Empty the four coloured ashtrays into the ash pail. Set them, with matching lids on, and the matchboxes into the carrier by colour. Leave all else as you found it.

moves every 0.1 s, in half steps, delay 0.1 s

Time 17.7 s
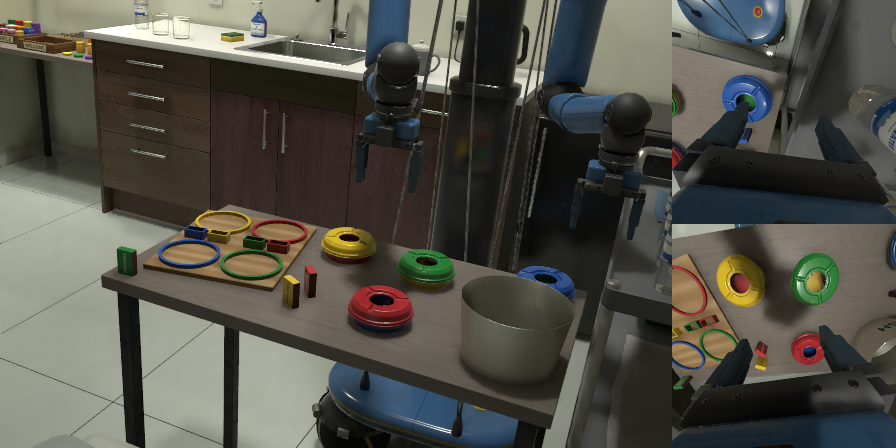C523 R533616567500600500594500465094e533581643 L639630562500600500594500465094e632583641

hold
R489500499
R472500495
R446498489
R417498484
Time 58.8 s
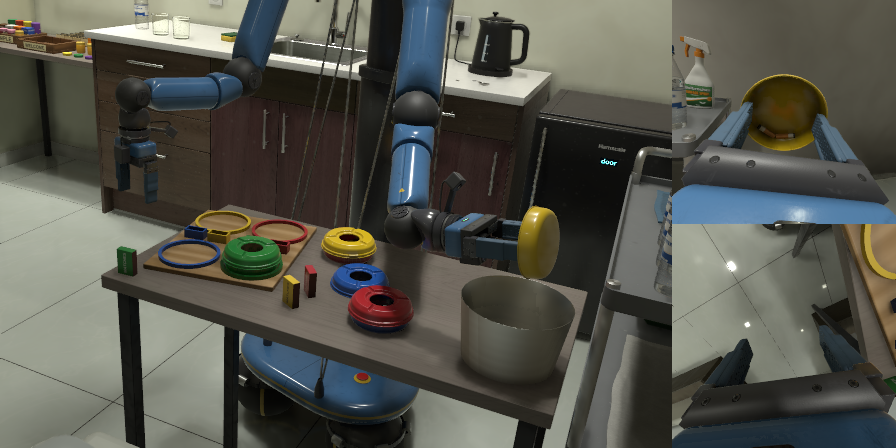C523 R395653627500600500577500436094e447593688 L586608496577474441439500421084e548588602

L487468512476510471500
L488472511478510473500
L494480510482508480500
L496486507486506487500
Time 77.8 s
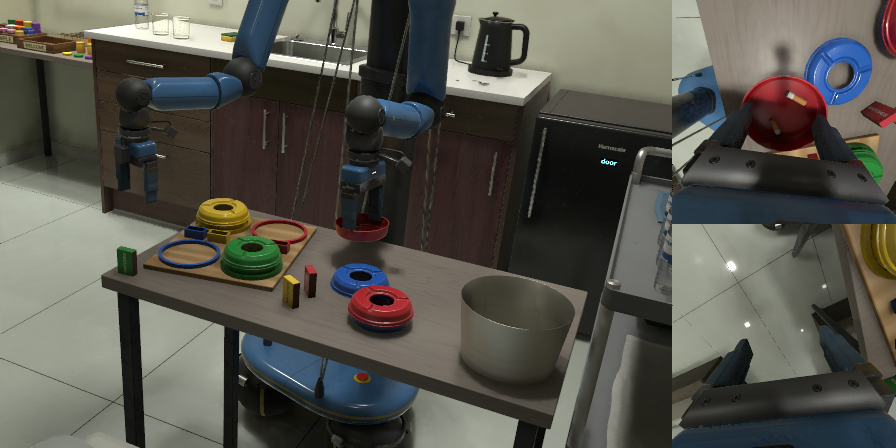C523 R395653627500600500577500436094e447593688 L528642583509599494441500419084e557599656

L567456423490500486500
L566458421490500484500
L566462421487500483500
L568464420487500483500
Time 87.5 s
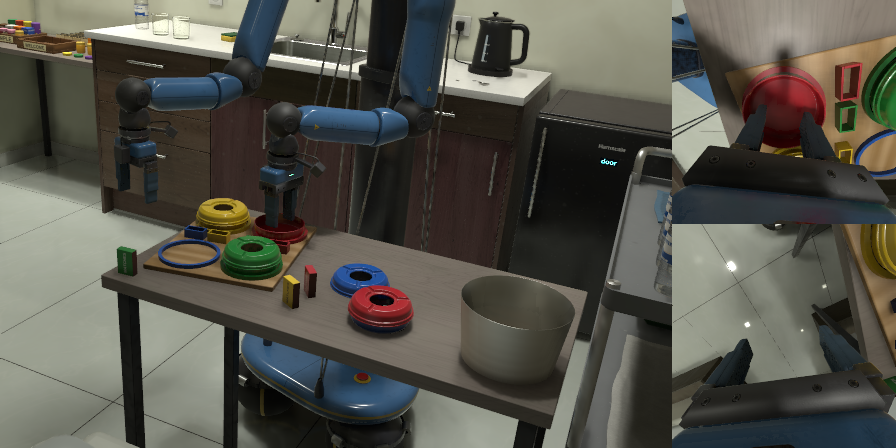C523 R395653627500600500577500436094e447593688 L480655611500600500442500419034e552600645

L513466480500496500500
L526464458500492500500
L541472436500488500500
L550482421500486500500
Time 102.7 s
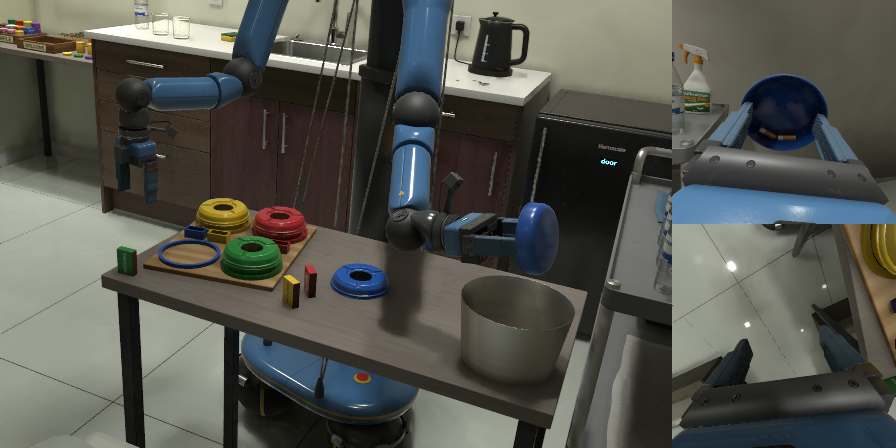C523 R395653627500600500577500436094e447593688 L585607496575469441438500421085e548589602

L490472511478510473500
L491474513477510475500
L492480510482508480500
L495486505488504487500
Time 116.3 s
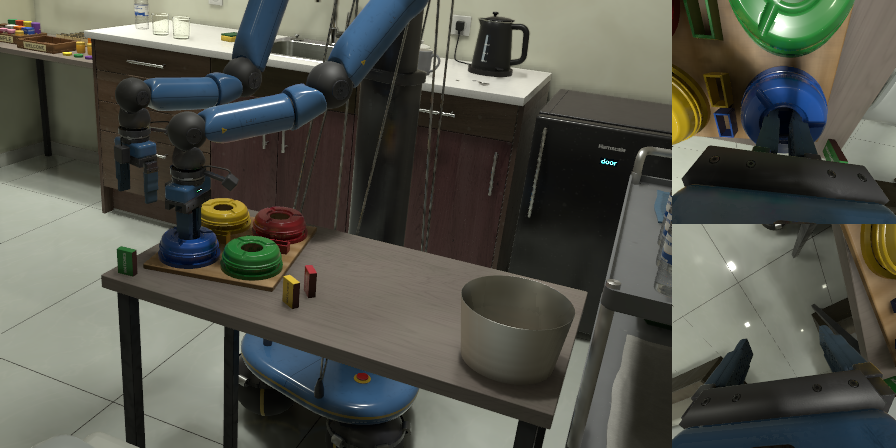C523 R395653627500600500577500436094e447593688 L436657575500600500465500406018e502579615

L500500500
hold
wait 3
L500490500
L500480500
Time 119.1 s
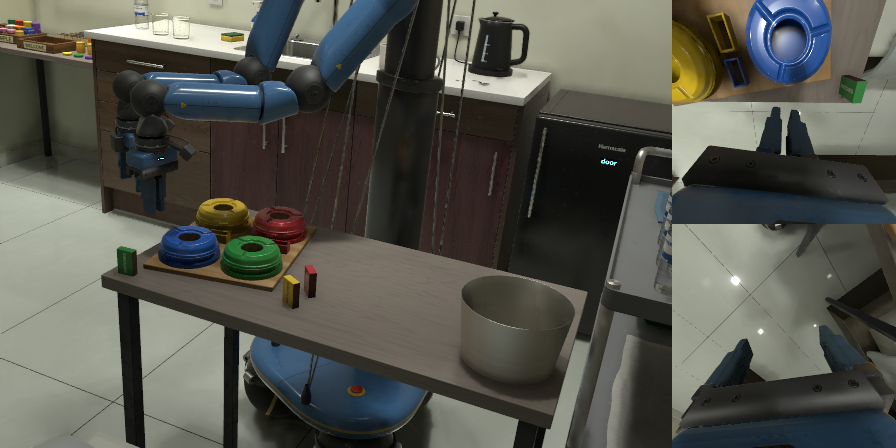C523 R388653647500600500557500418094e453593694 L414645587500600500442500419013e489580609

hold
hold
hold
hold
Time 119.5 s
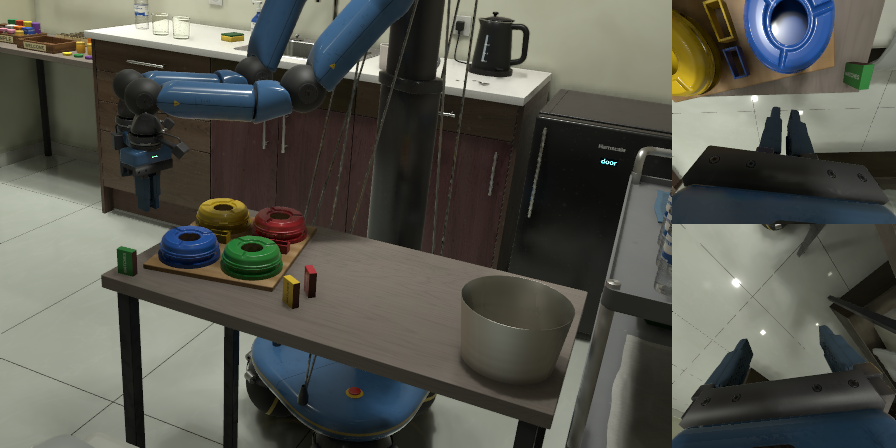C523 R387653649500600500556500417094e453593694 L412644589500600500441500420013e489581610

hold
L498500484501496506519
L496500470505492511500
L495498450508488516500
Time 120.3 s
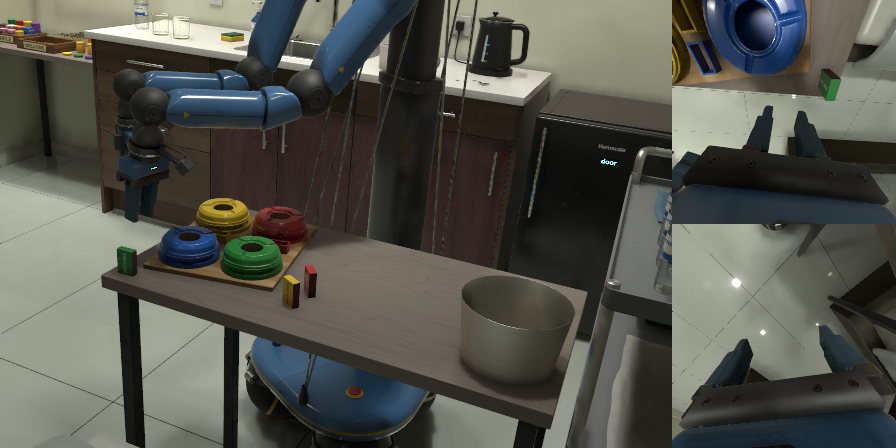C523 R387653649500600500556500417094e453593694 L410644571480598508454497411032e494581600

L492506428515482525500
L493510448511486520500
L496514470507490513500
L498510486
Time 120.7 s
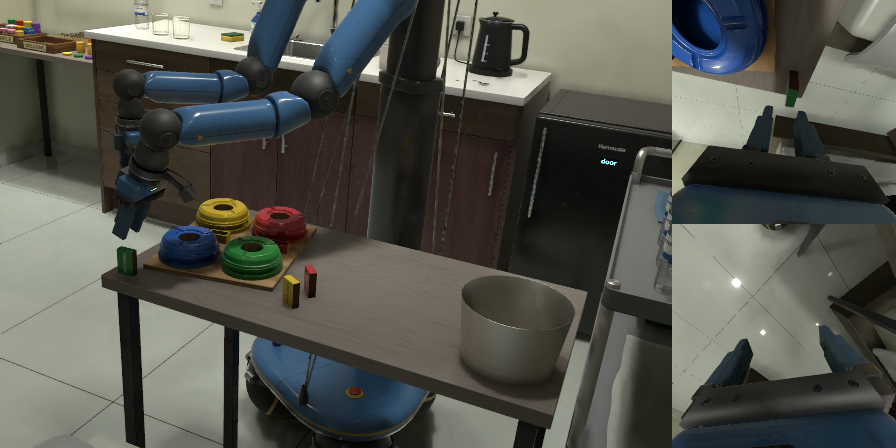C523 R387653649500600500556500417094e453593694 L408646557463592514465500406032e496580593

hold
hold
hold
hold
hold
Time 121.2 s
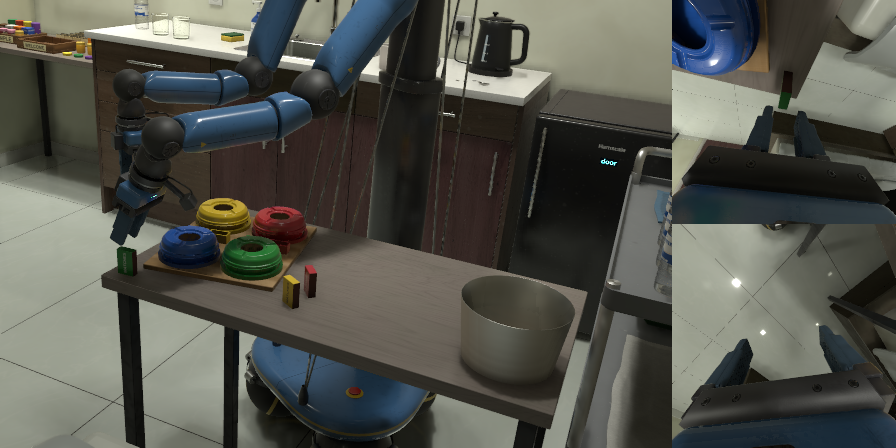C523 R387653649500600500556500417094e453593694 L408647556462591514466500406032e496579592

L501498504
hold
L500500502
hold
hold
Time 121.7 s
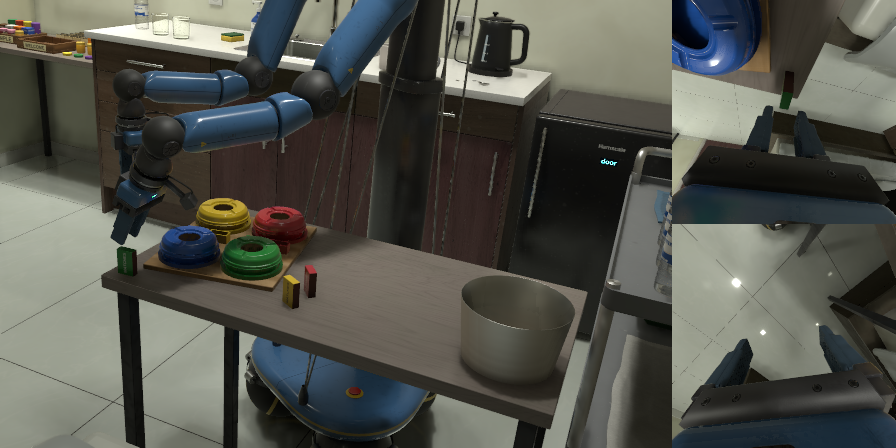C523 R387653649500600500556500417094e453593694 L408647557462591514466500406032e496580593

L500524500
L498548500
L498546500
L500532500498500500481
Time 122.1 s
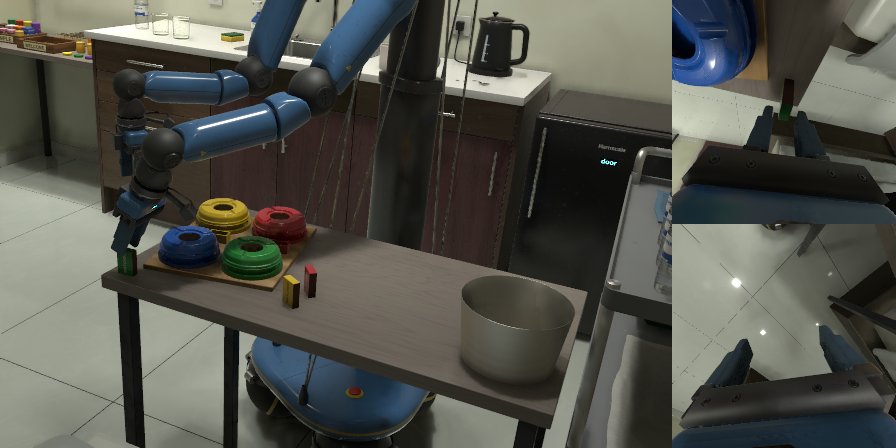C523 R387653649500600500556500417094e453593694 L408655557462591514466500406032e493577591

L502518500
L500506500
hold
hold
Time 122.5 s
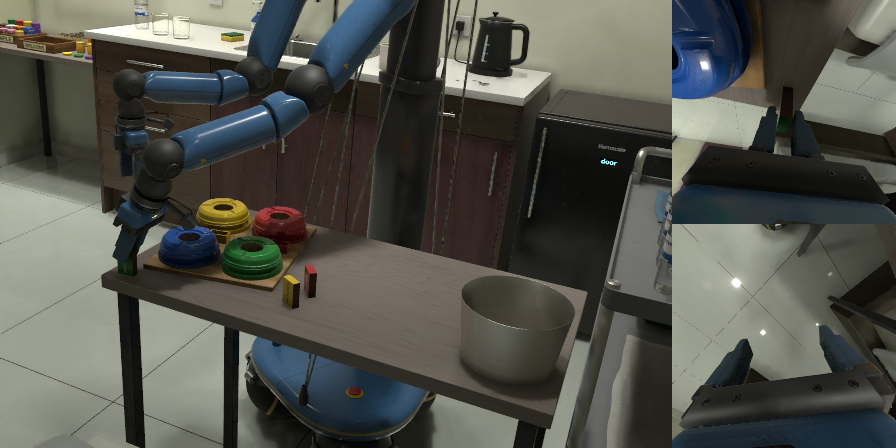C523 R387653649500600500556500417094e453593694 L408658557462591513466500406015e493577591

hold
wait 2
L500488500
L502472500
L504452501
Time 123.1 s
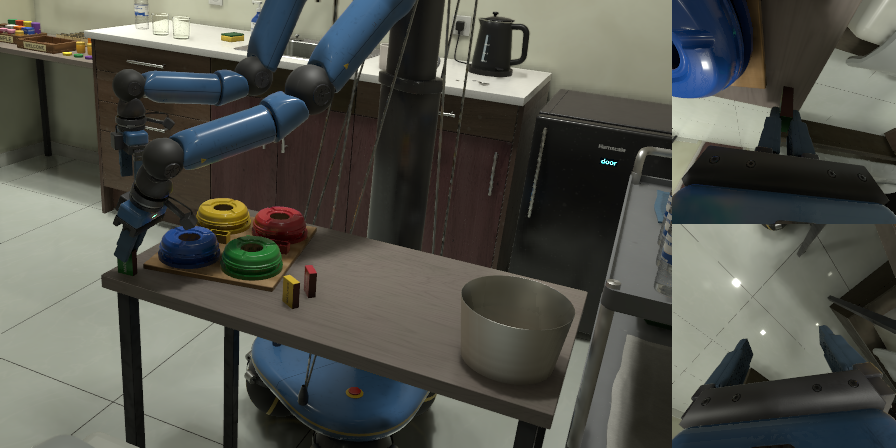C523 R387653649500600500556500417094e453593694 L408656557462591514466500406015e494578592

L512434507500498500500
L532426519500496500500
L554432532502496500500
L573456543502496500500
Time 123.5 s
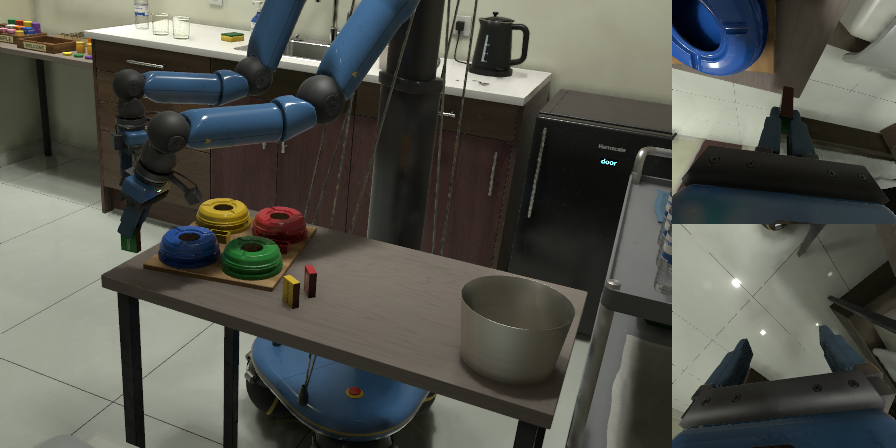C523 R387653649500600500556500417094e453593694 L413641559461591513468499405015e504586598

L586482552500496500500
L591496555
L593500555502498500500
L593502555502496500500
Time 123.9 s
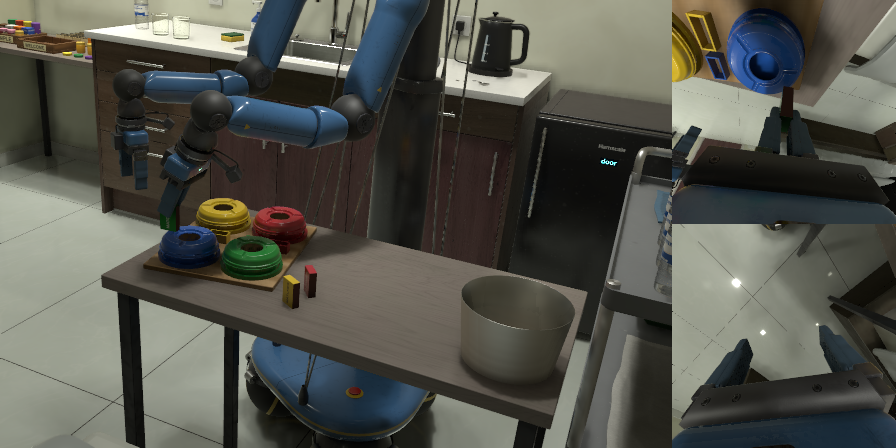C523 R387653649500600500556500417094e453593694 L432637570461591511471499404015e522596610

L591504557500496500500
L591504557500496500500
L590504553502496500500
L585520550502496500500
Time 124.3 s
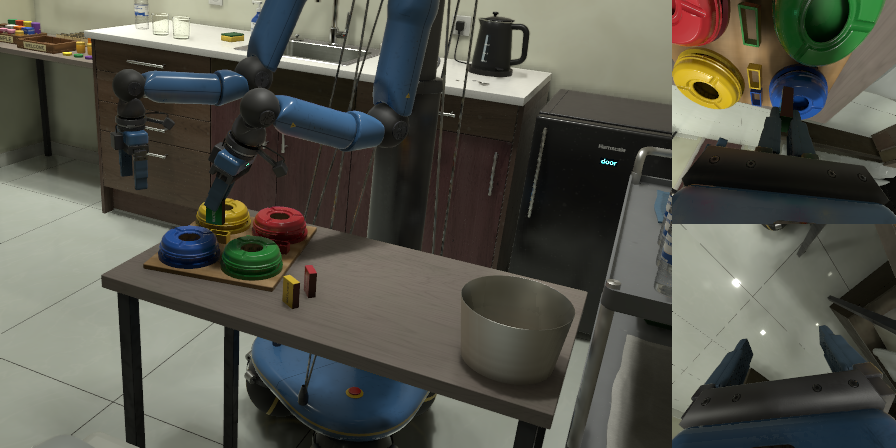C523 R387653649500600500556500417094e453593694 L452637583460591510474499403015e542600624

L576536545
L549544529500498500500
L520542513500498500500
L505526505
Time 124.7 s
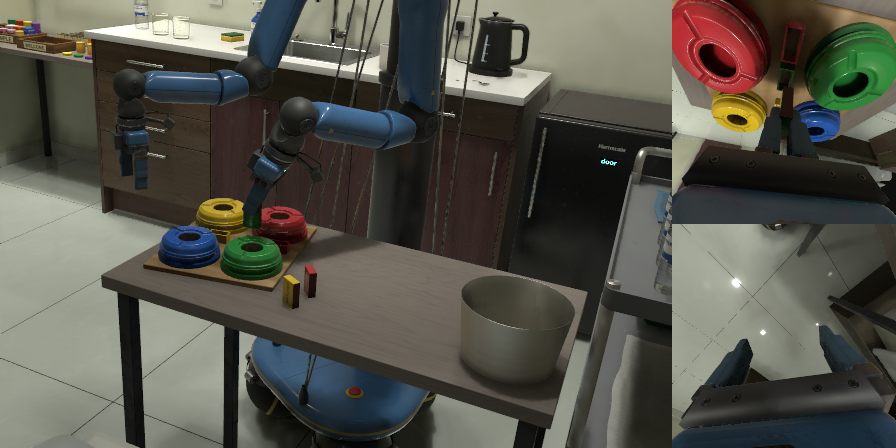C523 R387653649500600500556500417094e453593694 L466645591460591509476500403015e554599633

hold
hold
hold
L502500500
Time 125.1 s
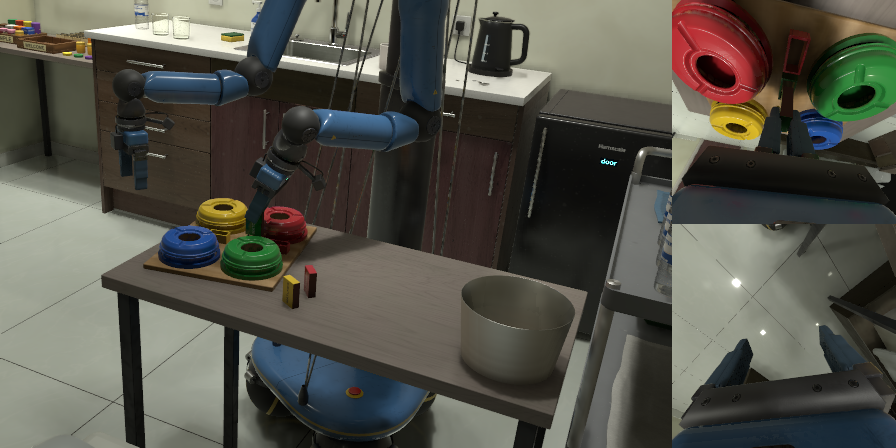C523 R387653649500600500556500417094e453593694 L466647591460591509476500403015e554599633

L500504500
L500508500
L500508500
L500508500
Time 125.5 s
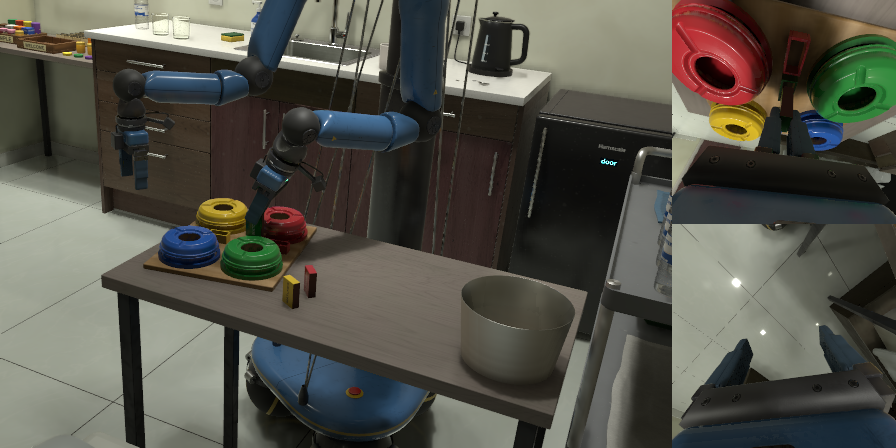C523 R387653649500600500556500417094e453593694 L466648591460591509476500403015e554599633

L500510500
L500510500
L500510500
L500510500
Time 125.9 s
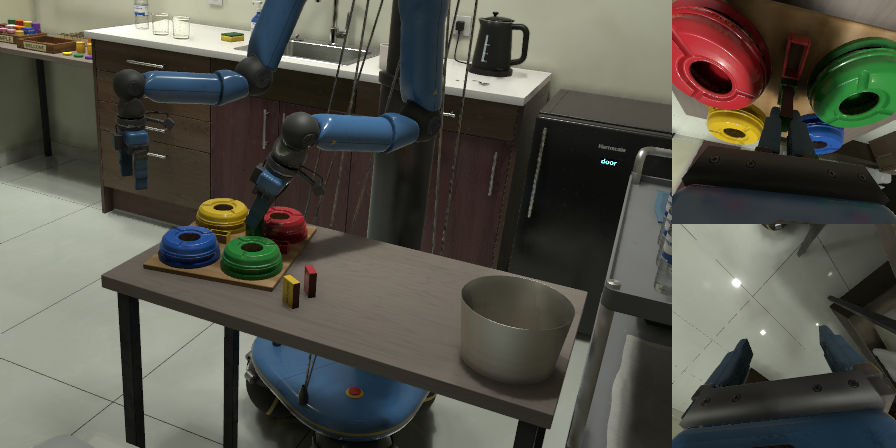C523 R387653649500600500556500417094e453593694 L466651591460591510476500403015e554599633

L500510500
L500510500
L500510500
L502510500500498500511
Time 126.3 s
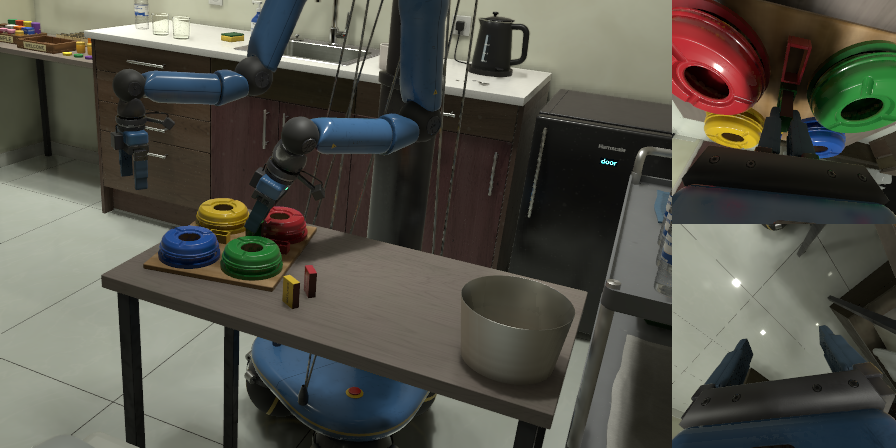C523 R387653649500600500556500417094e453593694 L466653591460591510476500403015e554599633

L502506500
L500504500
hold
hold
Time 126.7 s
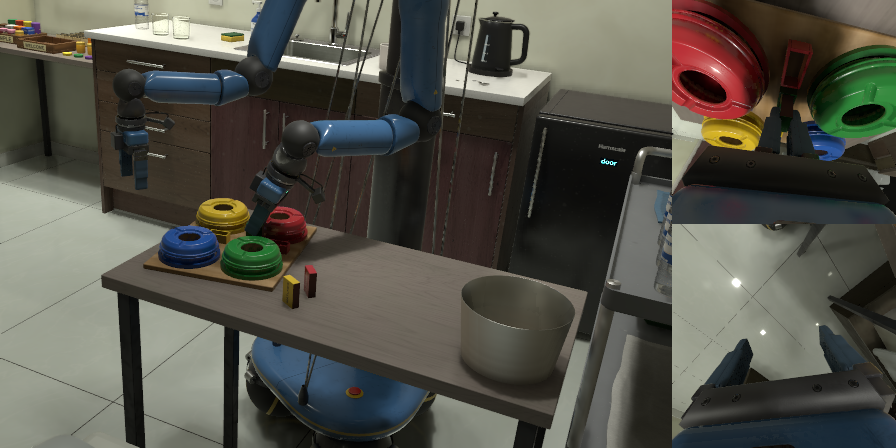C523 R387653649500600500556500417094e453593694 L466655591460591509477500403017e554599633

hold
hold
hold
L500490500
L500480500
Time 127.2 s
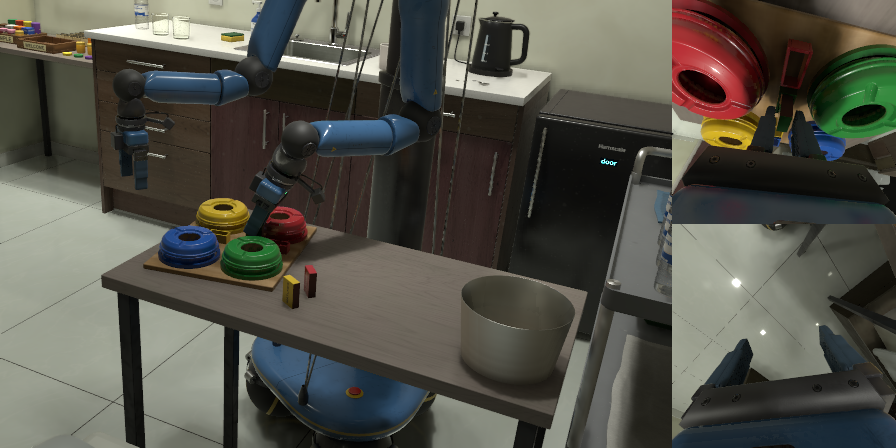C523 R387653649500600500556500417094e453593694 L466654591460591509477500403026e554599633

L500470502
L504464499500502498506
L513468486495512495500
L522476472490522494500
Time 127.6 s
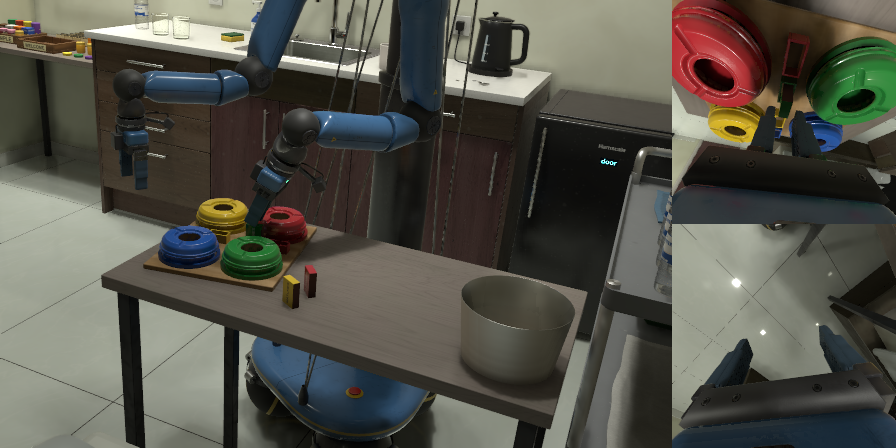C523 R387653649500600500556500417094e453593694 L467647590462592509473498404026e553599633

L529484461487526491500
L534490454487528489500
L537494451487530489500
L539498451487532489500
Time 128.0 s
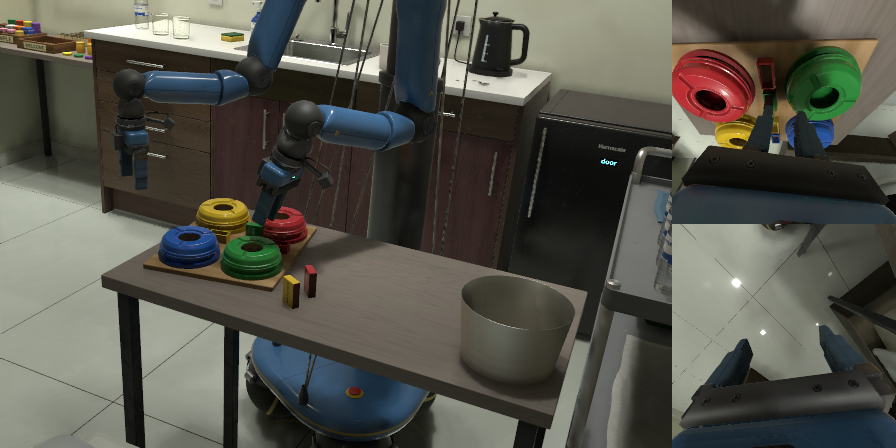C523 R387653649500600500556500417094e453593694 L475644580470595507453492412032e549599631

L537498451487532489500
L537500451489530488500
L537500451489530488500
L537500451491532488500
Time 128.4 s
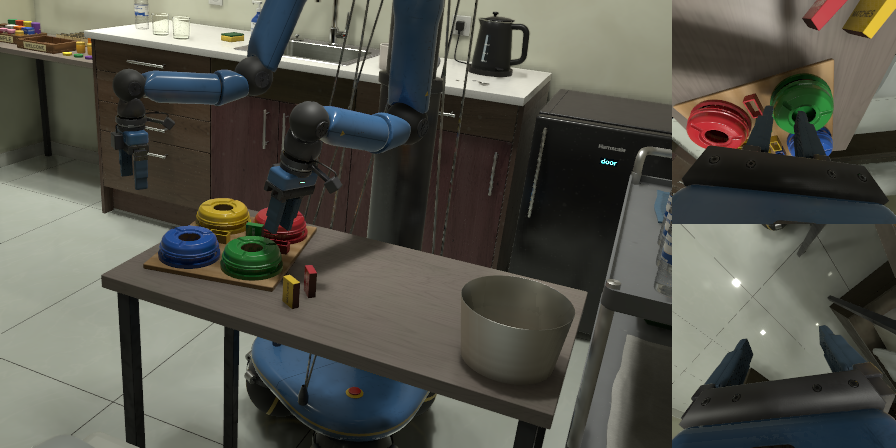C523 R387653649500600500556500417094e453593694 L483644569480598505432490427032e545600627

L537500451491532488500
L539502451491532488500
L537504451493532487500
L537506453495532487500
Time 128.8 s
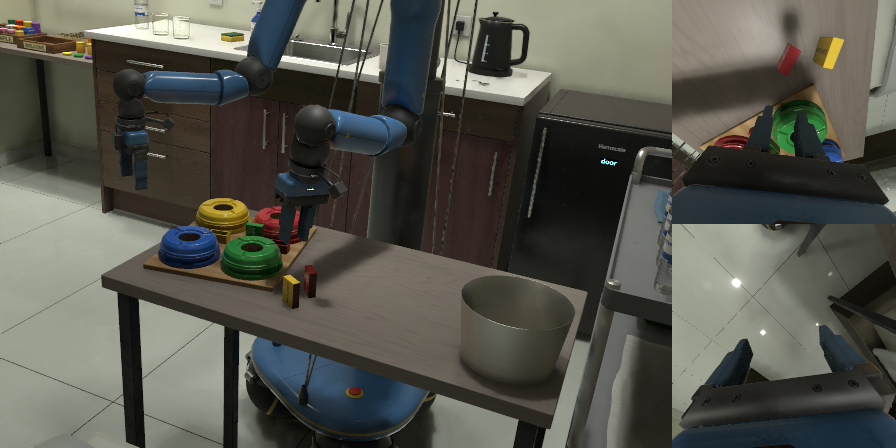C523 R387653649500600500556500417094e453593694 L492645558490599503416493447032e541600622

L537508451495532489500
L534512454495530489500
L525514469496524491500
L514514484496516493500
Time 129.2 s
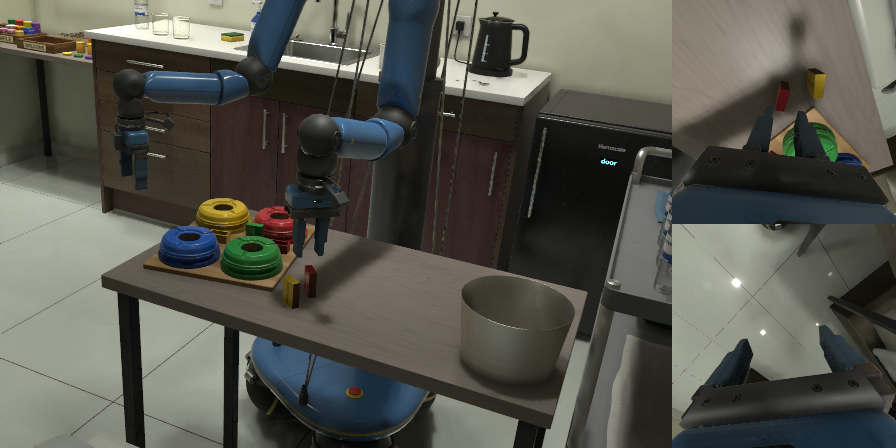C523 R387653649500600500556500417094e453593694 L499648549498600501406499467032e539599617

L506508492
hold
L500500502500500500500
hold
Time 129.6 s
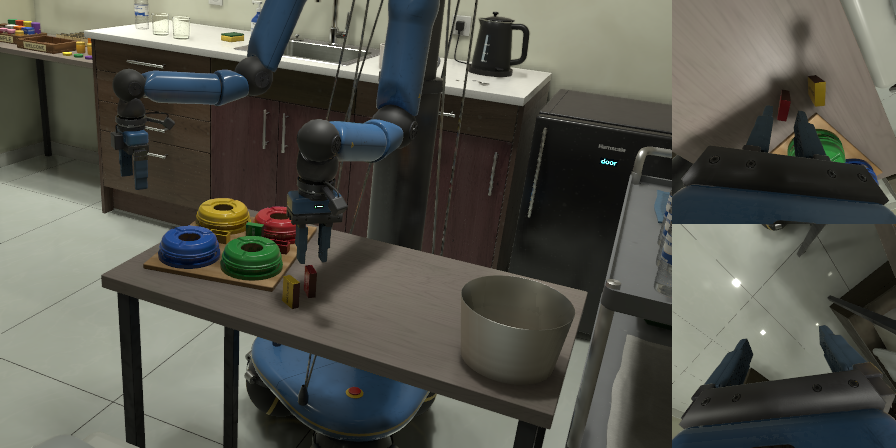C523 R387653649500600500556500417094e453593694 L500649548500600500405500470032e538599617

L500504500
L500524500
L500544500
L500546500
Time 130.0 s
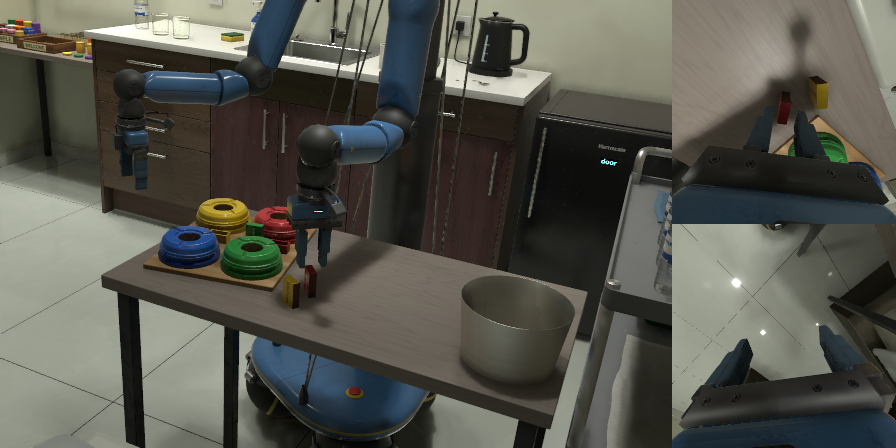C523 R387653649500600500556500417094e453593694 L500654548500600500405500470032e538599617

L500534500500500500481
L500518500
L500506500
hold
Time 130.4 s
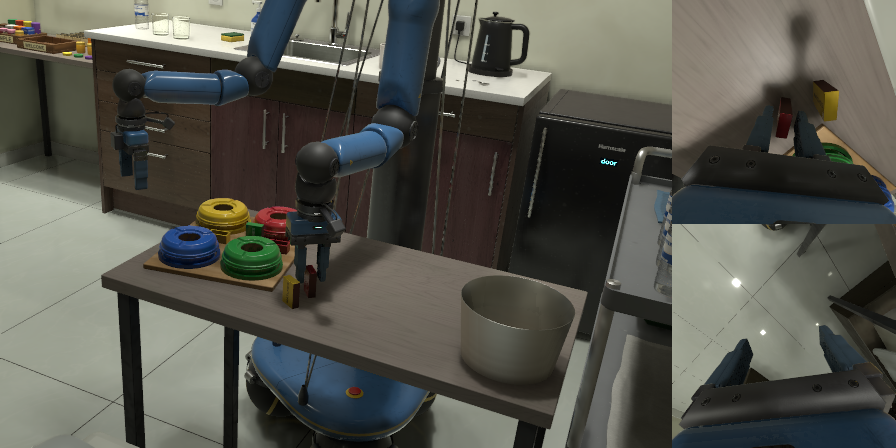C523 R387653649500600500556500417094e453593694 L500659548500600500405500470032e538599617

hold
hold
hold
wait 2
L500488500
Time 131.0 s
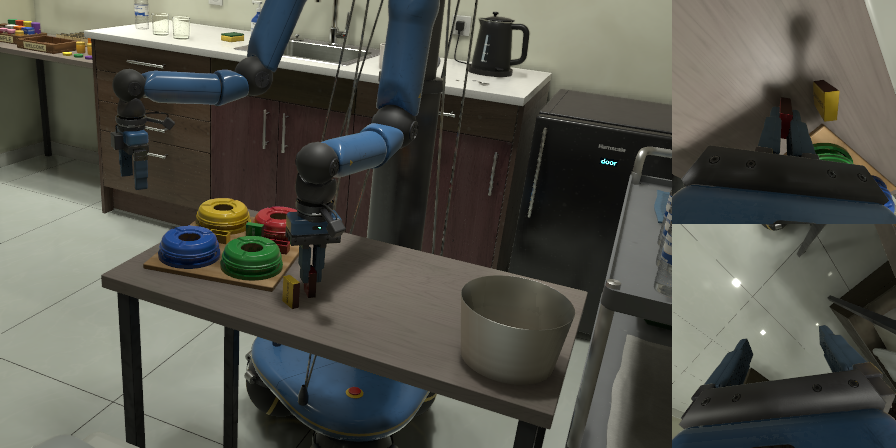C523 R387653649500600500556500417094e453593694 L500659548500600500405500470015e539599617

L500476502500498500500
L502466508500488500500
L502458516500478500500
L502458531500470500500
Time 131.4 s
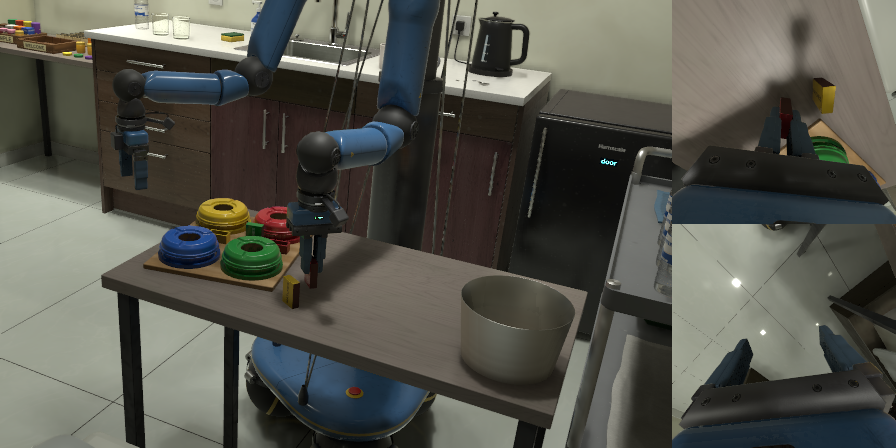C523 R387653649500600500556500417094e453593694 L500652549500600500408500462015e539599619

L502464547500466500500
L501474560500464500500
L496484565500462500500
L489490563500462500500
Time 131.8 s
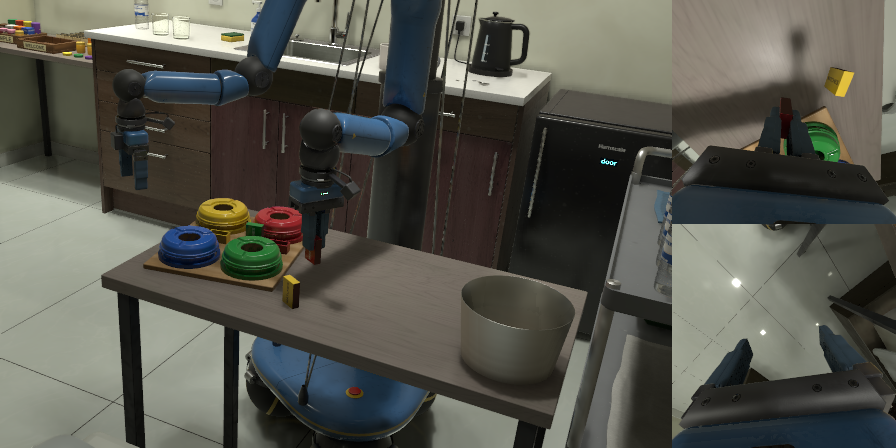C523 R387653649500600500556500417094e453593694 L500646562500600499422500438015e544600627

L483494562502464500500
L474498560502464501500
L469500557500462502500
L463502555500462500500
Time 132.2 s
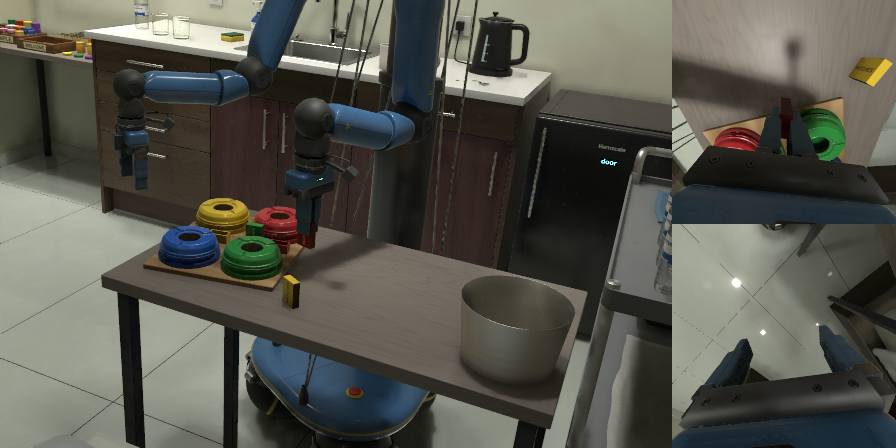C523 R387653649500600500556500417094e453593694 L494645575500600500443500418015e550599632

L457504550502462500500
L454508545502462501500
L452510537500464502500
L461512526500472500500
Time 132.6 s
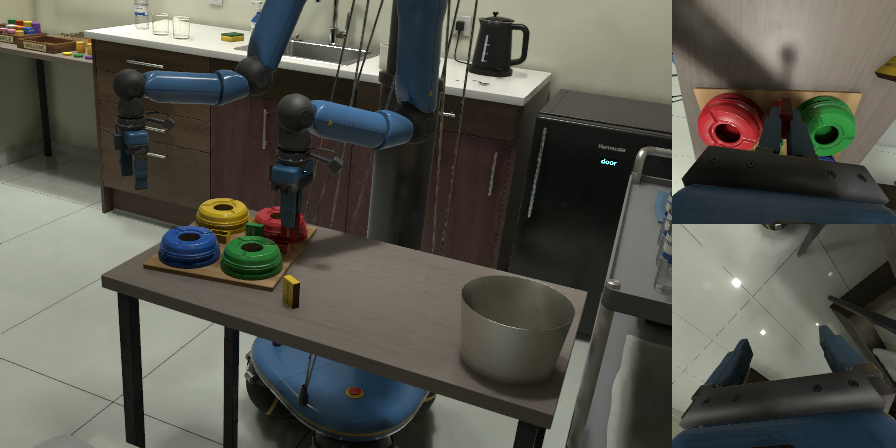C523 R387653649500600500556500417094e453593694 L484647585500600500468500405015e550599630

L477514516502482500500
L489508507500490502500
hold
hold
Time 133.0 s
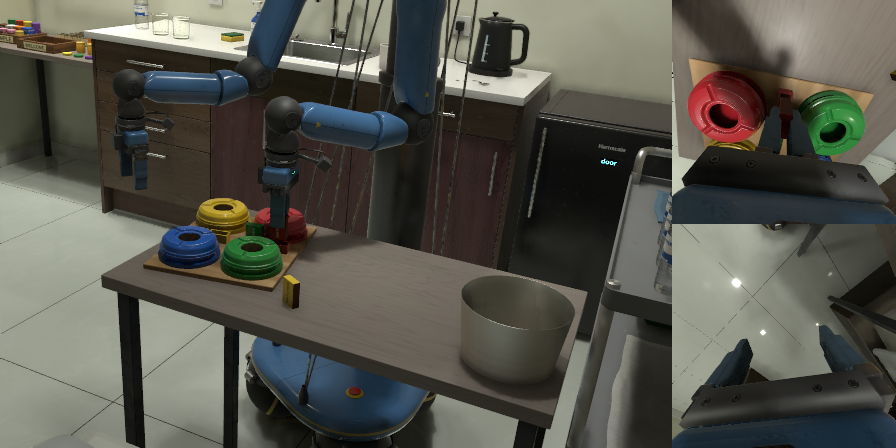C523 R387653649500600500556500417094e453593694 L481649587500600500477499403015e549599628

L502500500
hold
hold
L500500498
hold
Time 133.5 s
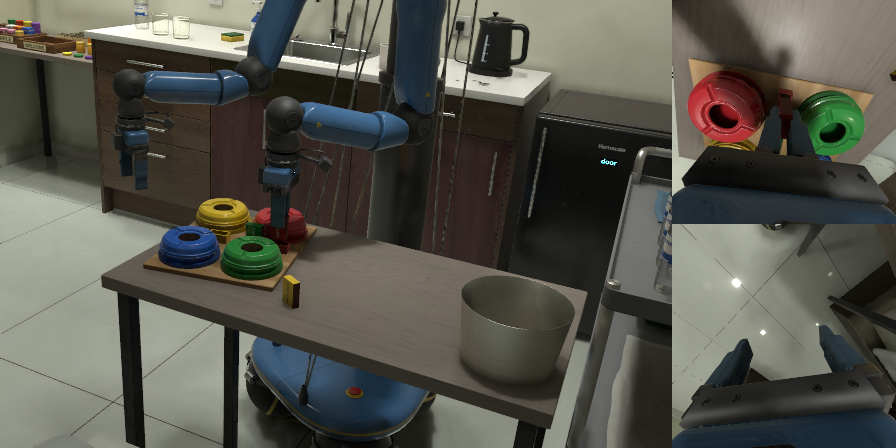C523 R387653649500600500556500417094e453593694 L481649587500600500477500403015e549599629

hold
hold
L500502500
L500506502
L500508502502500500500
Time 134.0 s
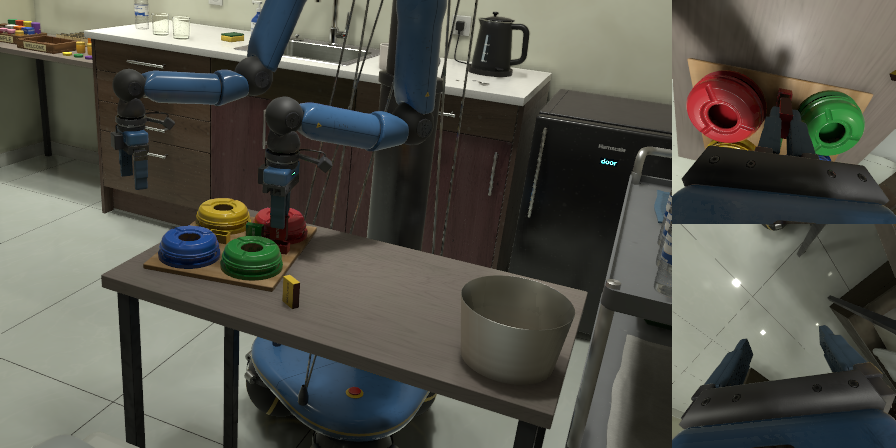C523 R387653649500600500556500417094e453593694 L481649587500600500477500403015e549599629

L500510500
L500510500
L502510500
L502510500
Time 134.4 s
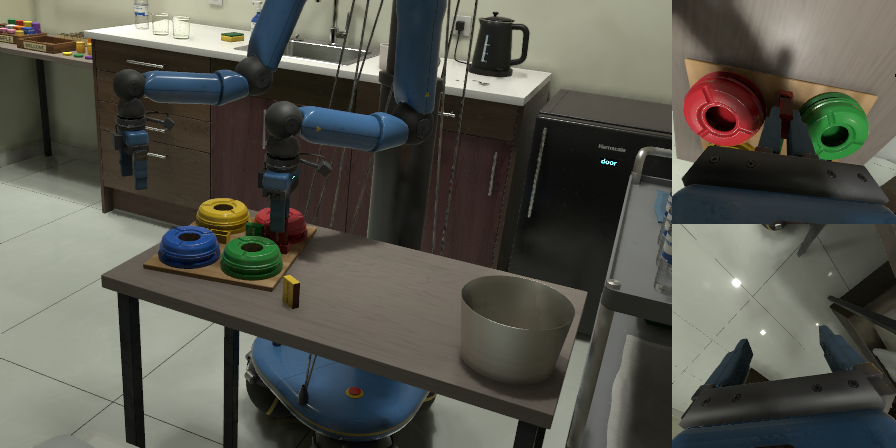C523 R387653649500600500556500417094e453593694 L481651587500600501477500403015e549599629

L500510500
L500510500
L500510500
L500510502
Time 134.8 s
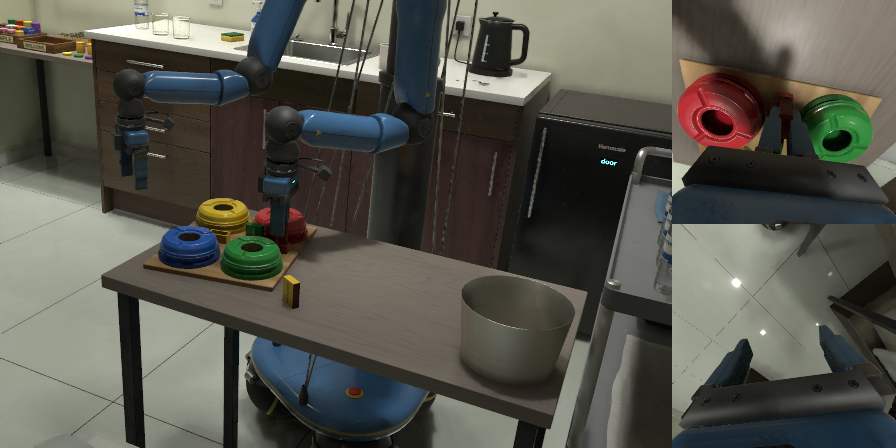C523 R387653649500600500556500417094e453593694 L481654587500600501477500403015e549599629

L500510502
L500508500500500500511
L500504500
L500502500
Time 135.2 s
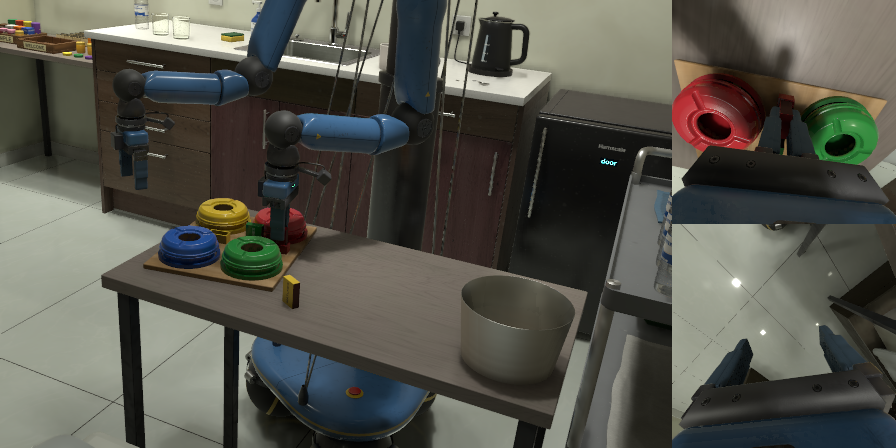C523 R387653649500600500556500417094e453593694 L481656587500600501477501403015e549599629

hold
hold
hold
hold
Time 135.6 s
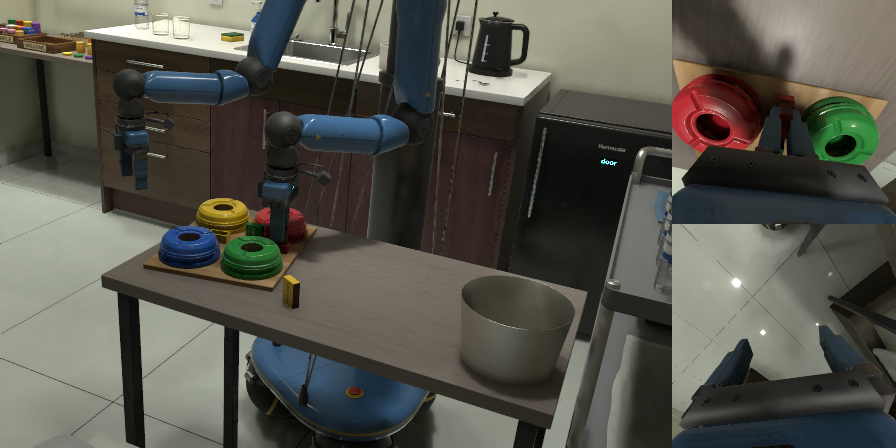C523 R387653649500600500556500417094e453593694 L481656587500600501477501403026e549599629

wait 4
L500498500
hold
hold
hold
L500490502
L500480502
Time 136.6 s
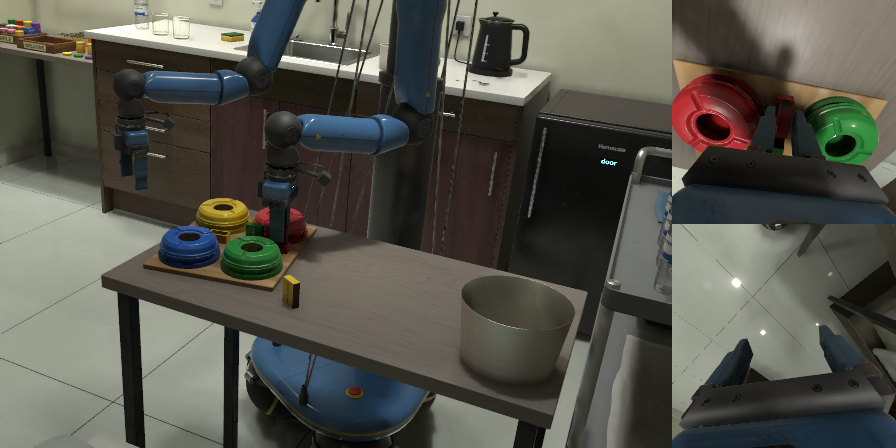C523 R387653649500600500556500417094e453593694 L481656587500600501477501403026e549599629

L500472500
L503464497500500500507
L520458480
L541458458
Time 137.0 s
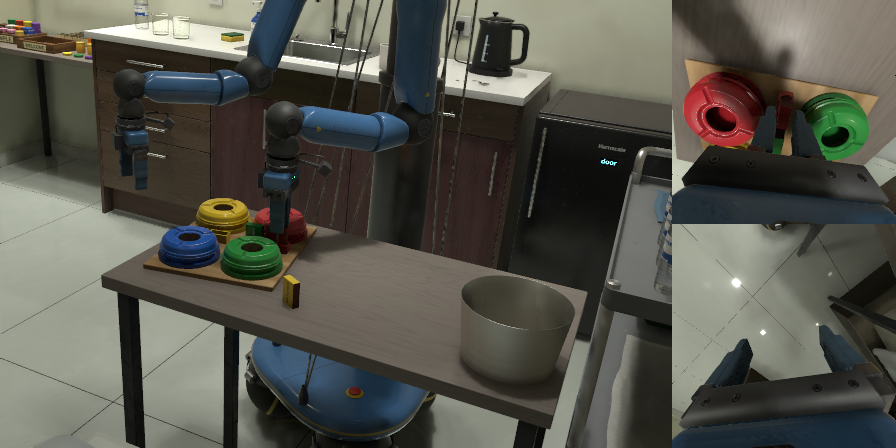C523 R387653649500600500556500417094e453593694 L482649587500600500477500403026e549599629

L560470443
L572482434
L578490432
L580494434498502499500
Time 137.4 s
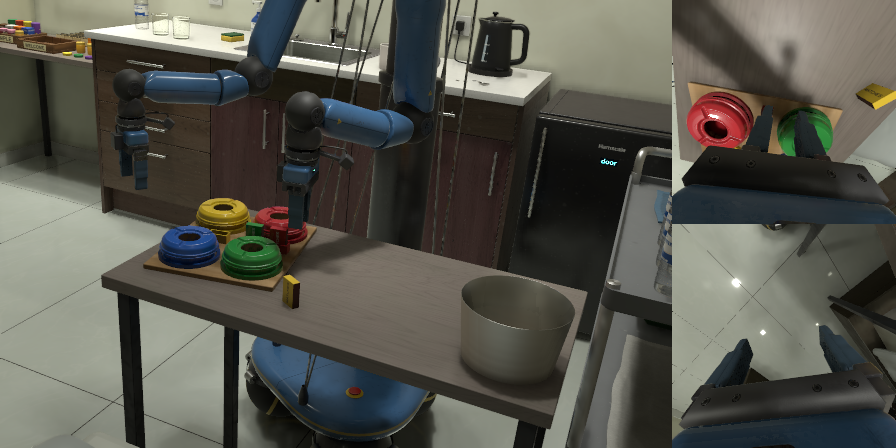C523 R387653649500600500556500417094e453593694 L496643574499600501477501403033e548599631

L582496435
L587498436
L590500440
L591500445
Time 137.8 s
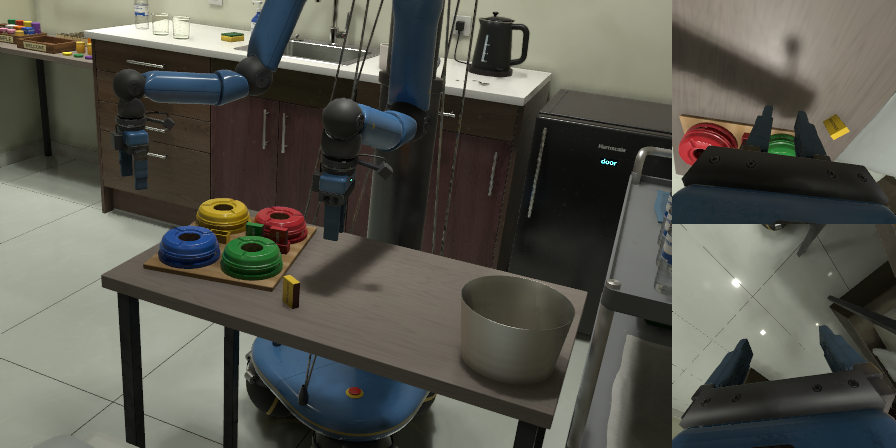C523 R387653649500600500556500417094e453593694 L514642560499600500476500403033e545599631

L592500449
L593500451
L596502455
L599502458
